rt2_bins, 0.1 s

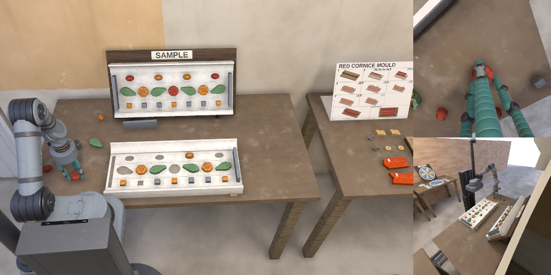R 404 167 29, 0 0 -100, -100 -10 0, 50. Base. Camera -503 -326 1314, 64 -7 -76, -9 -100 2

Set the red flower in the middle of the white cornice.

0 127 119 139 128 128 126 175 128 128 128
